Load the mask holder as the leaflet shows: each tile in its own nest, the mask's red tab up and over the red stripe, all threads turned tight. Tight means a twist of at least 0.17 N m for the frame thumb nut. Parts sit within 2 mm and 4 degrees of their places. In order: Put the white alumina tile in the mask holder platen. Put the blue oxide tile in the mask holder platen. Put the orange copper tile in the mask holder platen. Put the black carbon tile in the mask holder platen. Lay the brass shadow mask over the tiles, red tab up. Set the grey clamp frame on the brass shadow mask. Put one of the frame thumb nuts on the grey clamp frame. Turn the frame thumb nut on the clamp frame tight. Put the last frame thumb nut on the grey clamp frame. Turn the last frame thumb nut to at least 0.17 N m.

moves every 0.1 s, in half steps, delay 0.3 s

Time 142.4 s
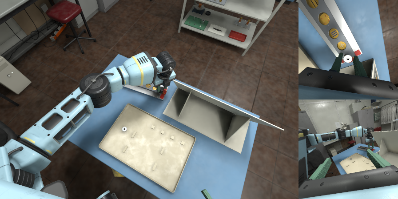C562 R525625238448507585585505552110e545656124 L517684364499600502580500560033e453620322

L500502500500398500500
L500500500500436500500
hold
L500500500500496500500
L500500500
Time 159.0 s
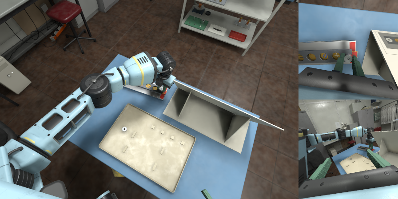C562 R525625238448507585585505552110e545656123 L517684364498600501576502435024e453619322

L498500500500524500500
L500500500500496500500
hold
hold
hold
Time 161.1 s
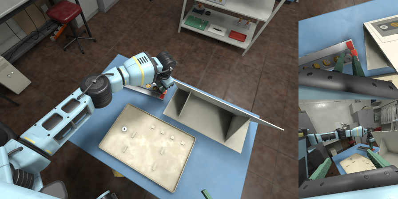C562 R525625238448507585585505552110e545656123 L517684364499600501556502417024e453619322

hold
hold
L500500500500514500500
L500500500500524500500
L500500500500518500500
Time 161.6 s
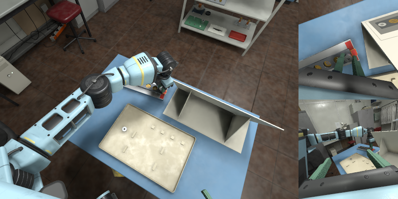C562 R525625238448507585585505552110e545656123 L517684364499600501551502414024e453619322

hold
hold
L500500500500520500500
L500500500500536500500
L498500500500526500500
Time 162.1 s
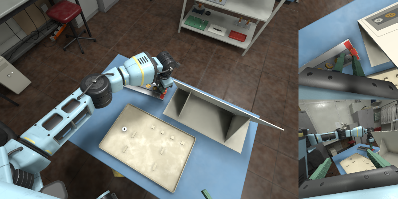C562 R525625238448507585585505552110e545656123 L517684364499600501541502409024e453619322

L498500500500510500500
hold
hold
L500500500500518500500
L500500500500536500500
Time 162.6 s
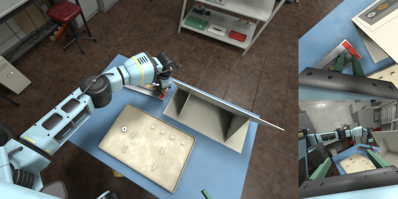C562 R525625238448507585585505552110e545656123 L517684364499600501524501403024e453619322

L500500502500528500500
hold
hold
L500500502500502500513
hold
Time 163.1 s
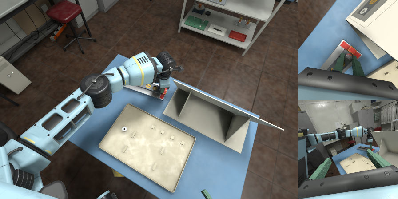C562 R525625238448507585585505552110e545656123 L517684364499600501508501400024e453619322

L500500500
hold
L500498500
L500490500
L500482500500498500500
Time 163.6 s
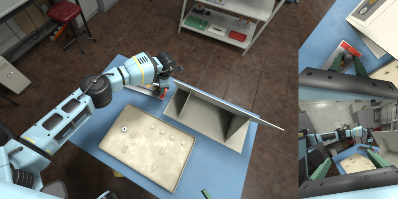C562 R525625238448507585585505552110e545656124 L517684365499600501507501400037e453619322

L492472498500494500500
L484468497500488500500
L468478499500478500500
L456490497500470500504
L448498494500466500500
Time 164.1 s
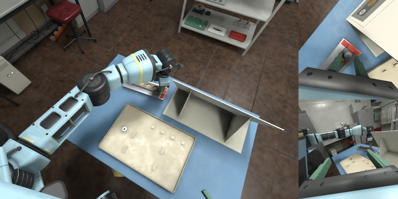C562 R525625238448507585585505552110e545656123 L515679364499600501512501401037e449617324

L444500492498464500500
L440498490498462500500
L438492488500462500500
L438488486500462500500
L437488482498462500500
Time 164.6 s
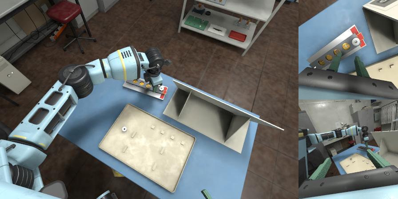C562 R525625238447507585585505552110e545656123 L501678362499600501542501409041e431616331

L435492476498462500500
L435494468500462500500
L437496458500462500500
L442496448498464500500
L450500436498464500500
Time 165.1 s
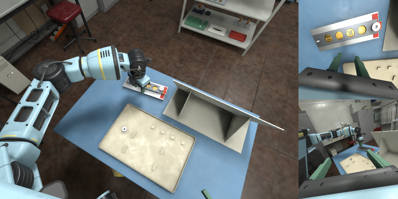C562 R525625238447507585585505552110e545656124 L484675356499600501572501430041e410615333

L459502425498464502500
L469506411498466502500
L477510403500468500500
L487520402500474500500e488498498
L493528404498480502500e506504500
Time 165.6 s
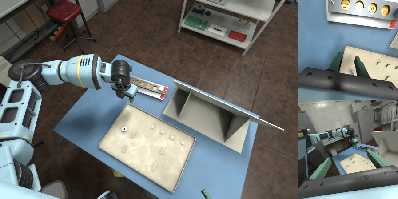C562 R525625238447507585585505552110e545656124 L471676338499600501591501458041e394613331

L499536414498486500500e512510502
L502542426498490500500
L502538448
L501528466
L501518484
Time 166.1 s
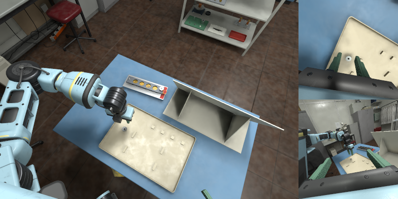C562 R525625238447507585585505552110e545656124 L469684314500600501597501475041e395615331

L500510496
hold
hold
L500500500
hold
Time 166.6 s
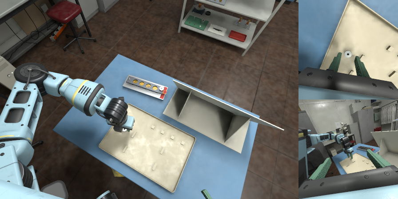C562 R525625238448507585585505552110e545656124 L469688309500600501597501475041e396617331

L500502500
L500508500
L500514502
L500522502
L498528502
L500522502
L500514500502500500500
hold
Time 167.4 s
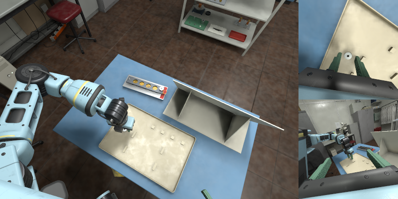C562 R525625238448507585585505552110e545656124 L469692310499600501597501475041e397619331

L500502500
hold
L500500500500500500460
hold
hold
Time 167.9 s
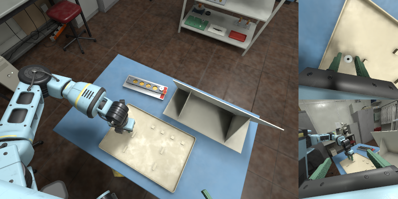C562 R525625238448507585585505552110e545656124 L469695310499600501597501475041e397620331

hold
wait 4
L500490500
L500478502
L500460514500496500500
L501446528500492500500
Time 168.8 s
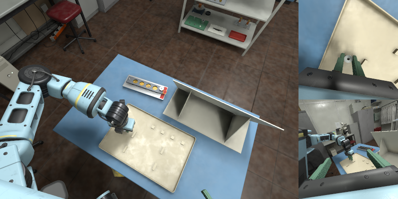C562 R525625238448507585585505552110e545656124 L469695310499600501597501475024e397619331

L502438548500486500500
L504442568500480500500
L503454580498474500500
L503468584500468500500
L503480584500464500500
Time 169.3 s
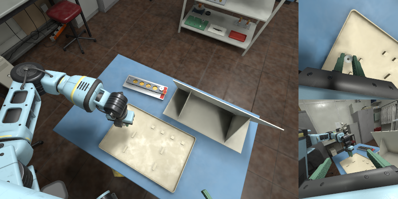C562 R525625238448507585585505552110e545656124 L469682318500600502599501483024e393615331

L503490584500462500500
L503496584502462500500e510496502
L503498586502462500500e520494505
L503500586502462500500
L503504582500462500500
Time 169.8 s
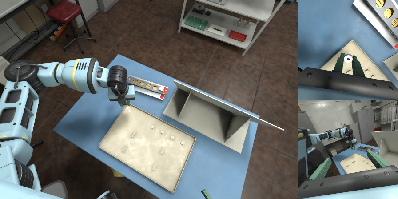C562 R525625238448507585585505552110e545656124 L470675341499600500599501515024e394613331

L503508586500462500500
L503512590502464500500
L503512590502470500500
L503512584502478500500
L502510564502488500500
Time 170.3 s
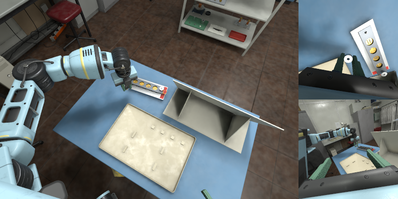C562 R525625238448507585585505552110e545656123 L471676364498600500587501549024e402614332

L503508540502494500500
L501506520
L502506506
hold
L500502500
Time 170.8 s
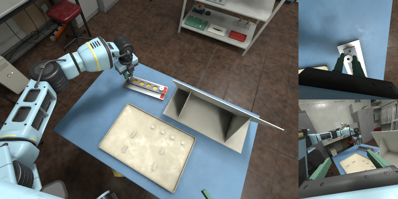C562 R525625238448507585585505552110e545656123 L472679381498600500578501562024e412616333

hold
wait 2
L500502500
L498504500
L498506500
L498510500
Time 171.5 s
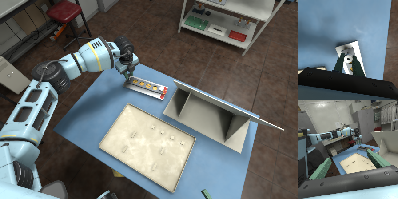C562 R525625238448507585585505552110e545656123 L472680382498600501579501562024e412616333

L498512502
L498512502
L500510500
L500510500
L498512500
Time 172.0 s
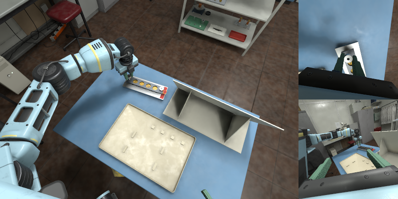C562 R525625238448507585585505552110e545656123 L471682382498600500579501562024e412617333

L500510500
L500508502
hold
L498504502
hold
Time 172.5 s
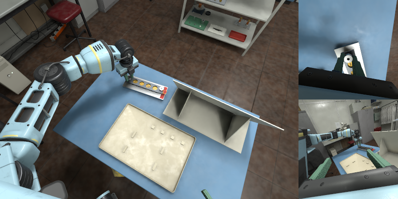C562 R525625238448507585585505552110e545656123 L472685382498600500579501562024e413618333

hold
L500502500500544500500
L500502500500588500500
L500502500500606500500
L500502500500608500500e502490502
L500500500500606500500
L500500500500606500500
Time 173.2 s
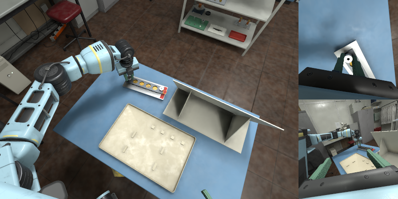C562 R525625238448507585585505552110e545656123 L472685382498600500597501524024e413618333

L500500500500606500500
L500500500500606500500
L500500500500606500500
L500500500500606500500
L500500500500606500500
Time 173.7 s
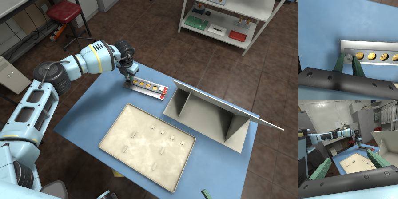C562 R525625238448507585585505552110e545656124 L471685382498600501573502431024e413617333

L500500500500606500500
L500500500500606500500
L500500500500606500500
L500500500500606500500
L502500500500606500500
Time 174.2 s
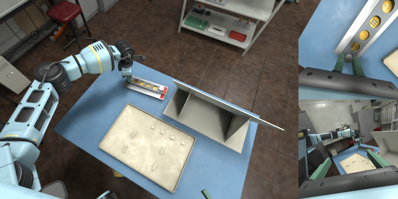C562 R525625238448507585585505552110e545656124 L471685382499600501481500402024e413618333

L500500498500606500500e502494502
L500500498500606500500
L500500498500608502500
L500500498500606502500
L500500498500606500500
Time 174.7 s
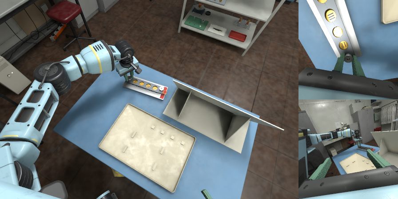C562 R525625238448507585585505552110e545656123 L471685382499600501407499462024e413617333

L500500498500598500510
L500500498500562500509
L500500500500522500500
hold
L500500500500492502500
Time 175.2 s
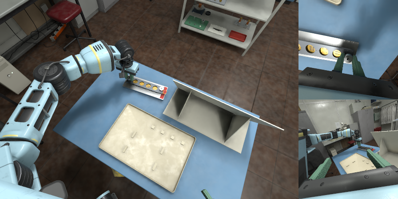C562 R525625238448507585585505552110e545656123 L472685381499600501415498553034e412617333

L500500500500454500500
L500500500500416500500
L500500500500398500500e500494500
L500500500500396500500
L500500500500394498500
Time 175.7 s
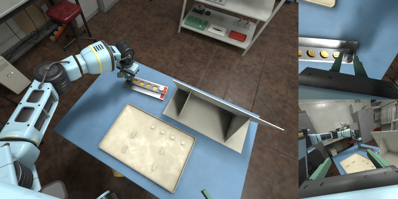C562 R525625238448507585585505552110e545656123 L472685381498600501407498536033e413618333

L500500502500394498500
L500500502500394500500
L500500500500394500500
L500500498500394500500
L500500500500394500500
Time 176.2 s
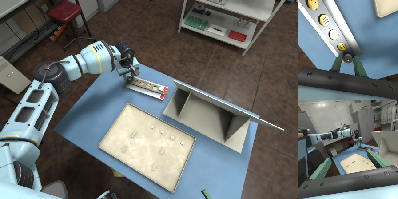C562 R525625238448507585585505552110e545656124 L471685382498600501419499442033e413617333

L500500500500396500500
L500500500500396500500e500494500
L500500500502394500500
L500500500502394500500
L500500500500394500500
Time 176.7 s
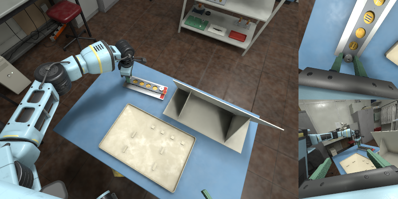C562 R525625238448507585585505552110e545656124 L471685381498600500504500400033e413618333

L500500500500396498500
L500500500500396500500
L500500500500394500500
L502500500500394500500
L500500500500394500500
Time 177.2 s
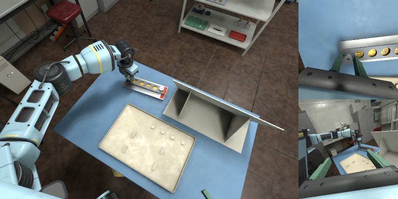C562 R525625238448507585585505552110e545656124 L472685382498600501586502449033e413618333

L500500500500394500500
L498500500502402500500e498492502
L500500500500440500500
L500498500500478500500
hold
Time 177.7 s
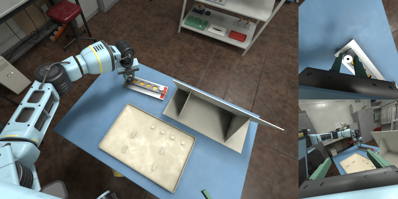C562 R525625238448507585585505552110e545656124 L472685381498600500590501544033e413618333

hold
L500500500500502500467
hold
hold
hold
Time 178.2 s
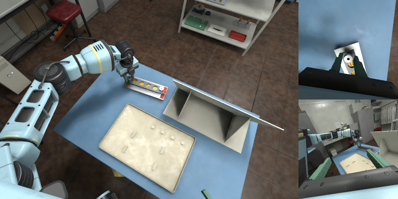C562 R525625238448507585585505552110e545656124 L471685382498600501580501560033e413617333

L500500500500508500500
L500500500500546500500
L500500500500586500500
L500500500500606500500
L500500500500610500500
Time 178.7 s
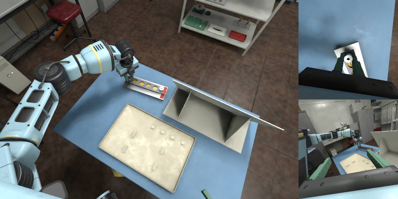C562 R525625238448507585585505552110e545656124 L471685382498600501584501554024e413617333

L500500500500610500500
L500500500500610500500
L500500500500610502500
L500500500500610502500
L500500500500610500500
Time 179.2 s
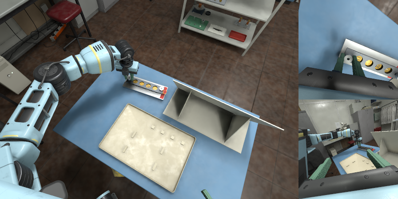C562 R525625238448507585585505552110e545656124 L471685382499600501591502459024e412618333

L500500500500610500500
L500500500500612500500e502494502
L500500500500610502500
L500500500500610502500
L500500500498610500500
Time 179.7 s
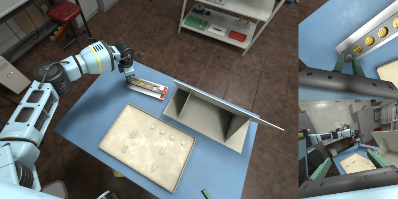C562 R525625238448507585585505552110e545656124 L471685382499600501511501401024e413617333

L502500498498610500500
L500500498500612500500
L500500498500610500500
L500500498500602502510
L500500498500564502509
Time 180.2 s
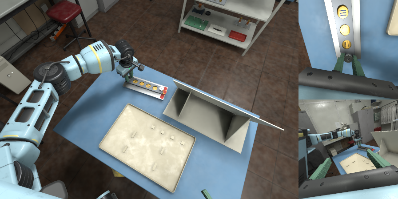C562 R525625238448507585585505552110e545656124 L471685382498600501420499440024e413618333

hold
L500500502
L500500502500492500500
L500500500500454498500e500494502
L500500500500414498500
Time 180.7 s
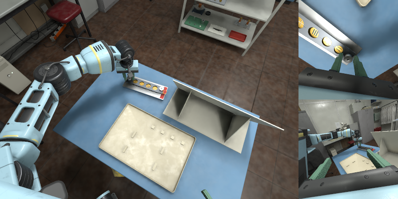C562 R525625238448507585585505552110e545656124 L471685381498600501400498496033e413618333

L500500500500394500500
L500500500500390500500
L500500500500390500500
L500500500500390500500
L500500500500390500500
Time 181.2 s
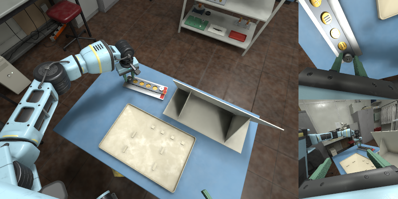C562 R525625238448507585585505552110e545656123 L472685382498600501423499436033e413617333

L500500500500390500500
L500500500500390500500e500494500
L500500500502390500500
L500498500502390500500
L500500500500390500500
